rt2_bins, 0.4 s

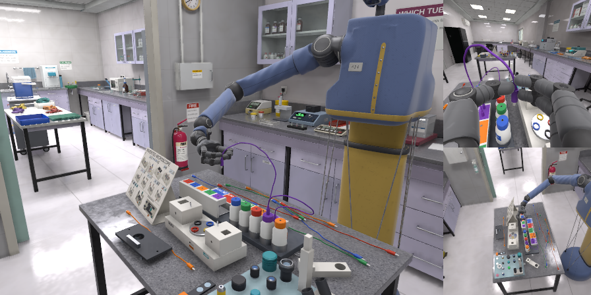R 787 -333 307, 38 92 -10, 92 -39 -3, 1, tips 0 -16 158, 15 4 159, -15 11 162. Base. Camera 1671 472 690, -71 -65 -27, -67 74 -1

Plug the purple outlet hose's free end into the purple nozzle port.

0 120 104 98 136 124 73 255 128 128 128 128 128 128 128 128 128 128 128 128
